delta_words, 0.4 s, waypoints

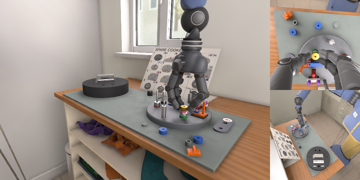R 166 200 526, -2 100 3, -69 -4 72, 23, tips 0 -24 177, 15 22 179, -15 22 178. Base. Camera 278, 0 27 96, 100 1 0

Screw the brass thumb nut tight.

R right 2 away 2 ccw 45 open 1t500500500i500501500m500500500 B500501500
